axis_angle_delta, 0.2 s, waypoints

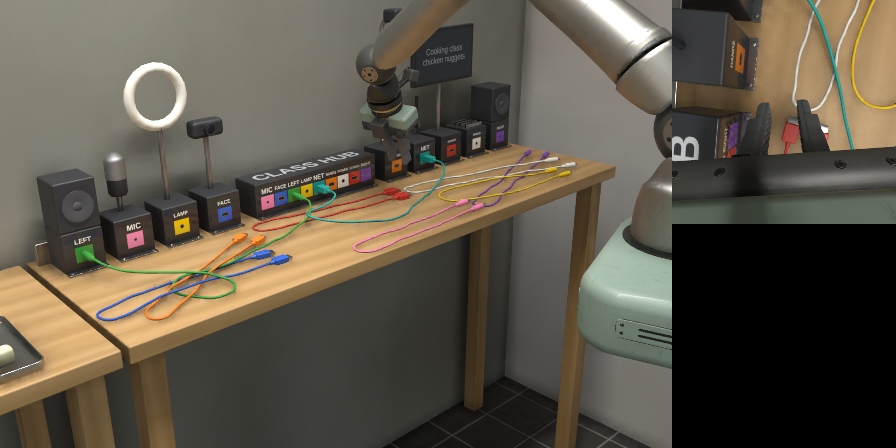R 628 -269 76, 0 -42 -91, -99 11 -6, 25. Camera -73 1084 497, 50 -79 -35, -85 -53 -3

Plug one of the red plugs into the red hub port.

position: 0.3 1.6 -1.0; rotation: 0.04 -0.04 -1.00 9.0
